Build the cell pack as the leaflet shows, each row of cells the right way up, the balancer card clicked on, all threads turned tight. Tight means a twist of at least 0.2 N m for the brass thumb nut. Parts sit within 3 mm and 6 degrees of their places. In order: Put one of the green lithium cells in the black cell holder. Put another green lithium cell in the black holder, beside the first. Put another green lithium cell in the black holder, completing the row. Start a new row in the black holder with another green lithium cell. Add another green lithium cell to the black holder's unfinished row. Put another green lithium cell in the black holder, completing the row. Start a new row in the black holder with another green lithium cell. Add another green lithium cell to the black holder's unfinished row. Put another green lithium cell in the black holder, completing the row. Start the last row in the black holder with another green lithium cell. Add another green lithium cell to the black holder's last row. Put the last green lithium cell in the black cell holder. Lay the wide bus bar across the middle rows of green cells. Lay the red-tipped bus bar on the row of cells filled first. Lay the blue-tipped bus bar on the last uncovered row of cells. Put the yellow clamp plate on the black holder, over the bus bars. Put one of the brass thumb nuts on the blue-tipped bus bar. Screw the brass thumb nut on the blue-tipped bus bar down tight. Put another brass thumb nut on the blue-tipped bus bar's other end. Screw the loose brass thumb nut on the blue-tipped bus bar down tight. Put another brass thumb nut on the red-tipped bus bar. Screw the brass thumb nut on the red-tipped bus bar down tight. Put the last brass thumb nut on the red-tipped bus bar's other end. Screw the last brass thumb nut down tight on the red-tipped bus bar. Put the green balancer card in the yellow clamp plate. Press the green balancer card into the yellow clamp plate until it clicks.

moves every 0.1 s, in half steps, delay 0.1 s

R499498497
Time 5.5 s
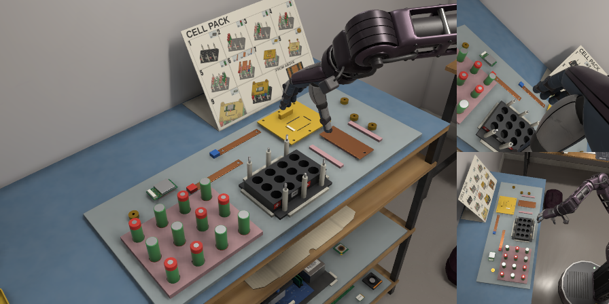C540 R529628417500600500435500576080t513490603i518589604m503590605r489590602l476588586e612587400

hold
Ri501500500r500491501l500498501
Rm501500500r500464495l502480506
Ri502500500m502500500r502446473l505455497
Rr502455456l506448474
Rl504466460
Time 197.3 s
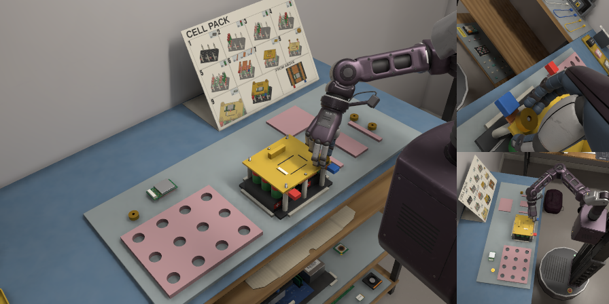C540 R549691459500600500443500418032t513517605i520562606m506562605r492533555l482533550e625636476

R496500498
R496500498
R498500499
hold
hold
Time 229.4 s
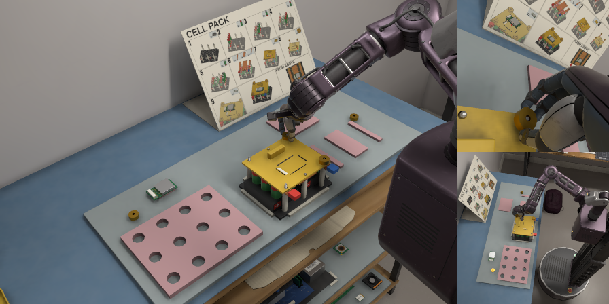C540 R530691482500600500486500599018t508524604i522556605m504553604r492536547l482535543e592615472

Rt504489501i499508500m501513501r500499503l500498504
Rt503492501i499504500m502510501l500499503
R501498498t501498500i499500500m501502501r500499505l501498503
R501488498t500501500l501499504
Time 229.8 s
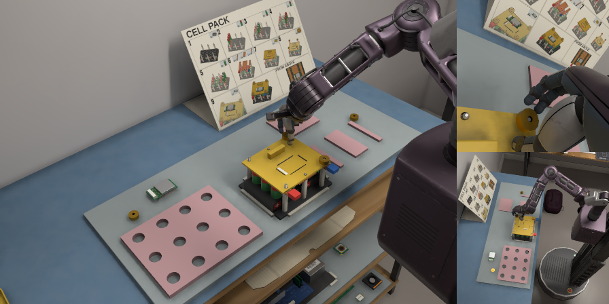C540 R530691482500600499486501599038t512514604i521564605m505566605r492535550l482534546e592615472

R498474499i499499500r500500504e499478493
R510476507501498498500m500499500r500500502e512474495
R527488522501494498500e533484502
R551504539500488500500r500500501l500500501e564500512
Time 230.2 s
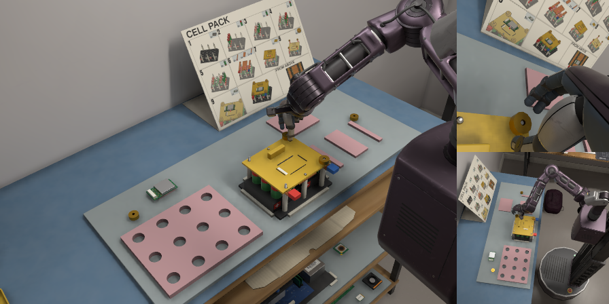C540 R531688483501600500485501599036t512515604i520563605m505564605r492534555l482533549e595611471

R568514555500482500500e592516518
R577520563502476501500e614540521
R581524565500472500500e627564517
R584526567502468501500e627562505
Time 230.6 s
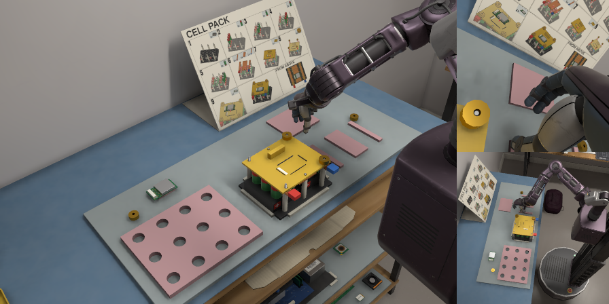C540 R544690494500600500473500596035t512515604i520563605m505564605r492534555l482532550e615618475

R584526568502466501500e617556493
R583526566502466501500e602542485
R583526566500468500500e588536480
R583526566500468500500e576534478
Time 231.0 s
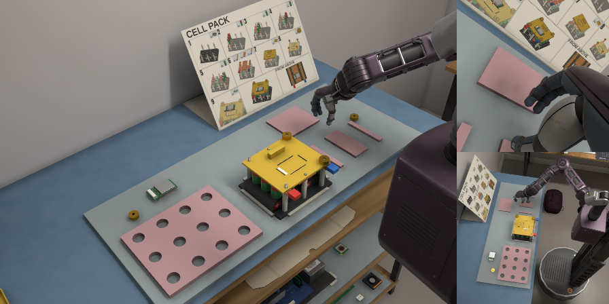C540 R560696508500600500452500588035t512515604i520563605m505564605r492534556l482532550e635627473

R584528568500470500500e562532479
R578526565502474501500e543530484
R570526556502478501500e529524488
R554524543503484499500
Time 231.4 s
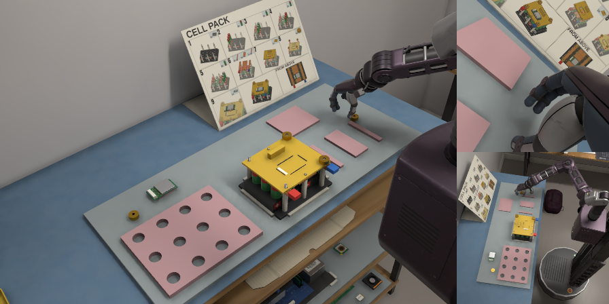C540 R576701521500600500436500577035t512515604i520563605m505564605r492534556l482532550e644632469

R537520529503490499500
R519514515
hold
R500500500
